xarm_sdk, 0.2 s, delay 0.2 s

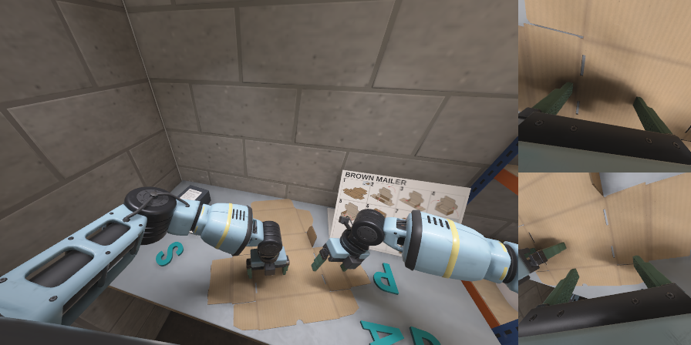R 395 -184 90, -4 25 -97, 22 -94 -25, 98. L 388 15 15, 0 0 -100, 22 -98 0, 110. Base. Camera 94 11 660, 81 9 -58, 11 -99 0
right.set_servo_cartesian([394.6, -184.4, 90.3, -165.5, -0.9, 12.8])
right.set_gripper_position(760)
left.set_servo_cartesian([388.3, 15.3, 14.7, 180.0, 0.1, 12.4])
left.set_gripper_position(849)
base.move(0.0, 0.0, 0.0)

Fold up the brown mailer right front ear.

right.set_servo_cartesian([343.3, -230.5, 49.7, -173.2, -0.3, 12.8])
left.set_servo_cartesian([388.3, 15.4, 2.9, 180.0, 0.1, 12.4])
left.set_gripper_position(850)
base.move(-0.1, 0.0, 0.0)
